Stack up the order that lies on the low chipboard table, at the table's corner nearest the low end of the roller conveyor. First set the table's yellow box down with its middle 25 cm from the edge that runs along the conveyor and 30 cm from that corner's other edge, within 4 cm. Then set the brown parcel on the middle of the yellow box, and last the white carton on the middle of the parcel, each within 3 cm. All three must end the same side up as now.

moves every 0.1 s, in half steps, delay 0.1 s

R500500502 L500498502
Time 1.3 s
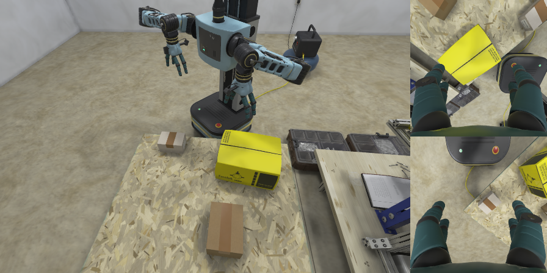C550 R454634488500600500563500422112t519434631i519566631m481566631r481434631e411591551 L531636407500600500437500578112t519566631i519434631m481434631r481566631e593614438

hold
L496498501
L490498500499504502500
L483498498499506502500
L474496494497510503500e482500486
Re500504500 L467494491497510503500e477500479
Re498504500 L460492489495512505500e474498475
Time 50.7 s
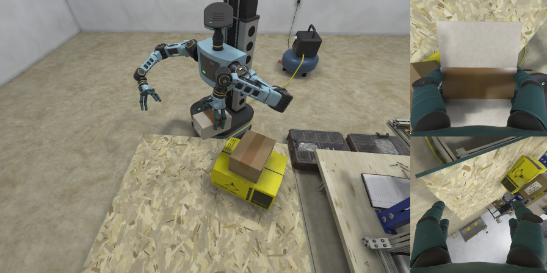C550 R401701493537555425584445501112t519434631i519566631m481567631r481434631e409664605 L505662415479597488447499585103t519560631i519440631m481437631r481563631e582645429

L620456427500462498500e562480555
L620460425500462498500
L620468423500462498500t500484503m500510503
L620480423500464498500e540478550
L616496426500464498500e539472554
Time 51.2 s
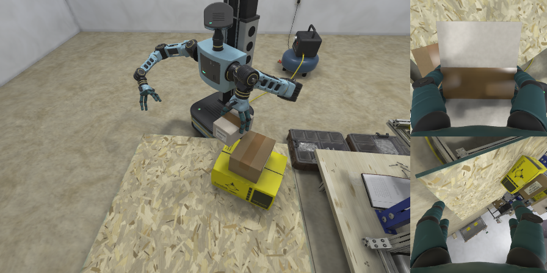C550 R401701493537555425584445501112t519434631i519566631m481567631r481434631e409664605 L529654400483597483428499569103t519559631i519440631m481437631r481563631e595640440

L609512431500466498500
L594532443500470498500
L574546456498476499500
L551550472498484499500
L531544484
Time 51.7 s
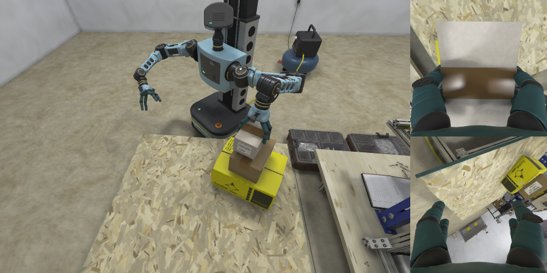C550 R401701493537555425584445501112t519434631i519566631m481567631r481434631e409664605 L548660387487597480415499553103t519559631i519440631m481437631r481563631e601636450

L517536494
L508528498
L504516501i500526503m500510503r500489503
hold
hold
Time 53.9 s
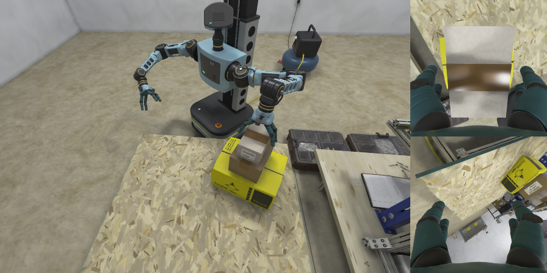C550 R401701493537555425584445501112t519434631i519566631m481567631r481434631e409664605 L551660387488597479414500551112t519576625i519424625m481424625r481576625e603635453

L505426554487498507500e518484541
L503434573482500510500e530488565
L498446587478500513500
L497458593477500514500
L496470587478500513500
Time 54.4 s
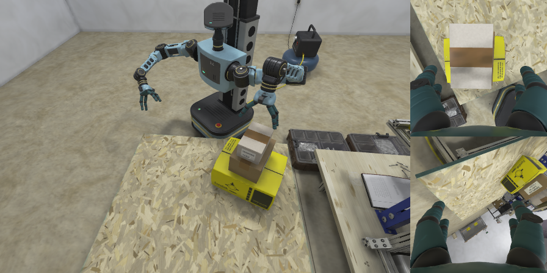C550 R401701493537555425584445501112t519434631i519566631m481567631r481434631e409664605 L551646399483593469413501550112t519576625i519424625m481424625r481576625e607633461

L499478574482502512500e521532557
L498486552490502509500e516534531
L499492529
L499496513499500502500
hold
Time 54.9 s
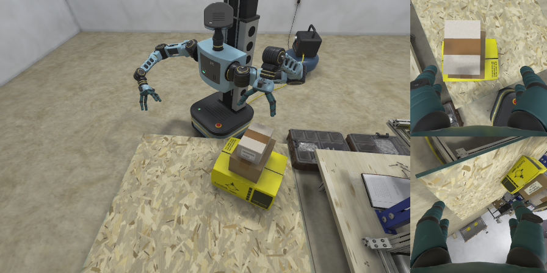C550 R401701493537555425584445501112t519434631i519566631m481567631r481434631e409664605 L551642410477588459414501550112t519576625i519424625m481424625r481576625e611639471

hold
hold
hold
hold
L503498503
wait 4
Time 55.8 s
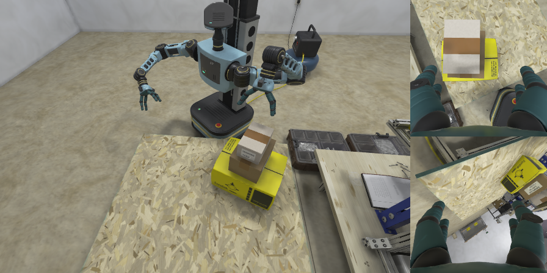C550 R401701493537555425584445501112t519434631i519566631m481567631r481434631e409664605 L551642411477588459413500550112t519576625i519424625m481424625r481576625e611639472

hold
hold
hold
hold
hold
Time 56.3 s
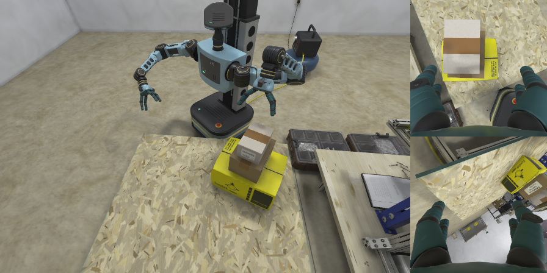C550 R401701493537555425584445501112t519434631i519566631m481567631r481434631e409664605 L551642411477588459413500550112t519576625i519424625m481424625r481576625e611639472

done
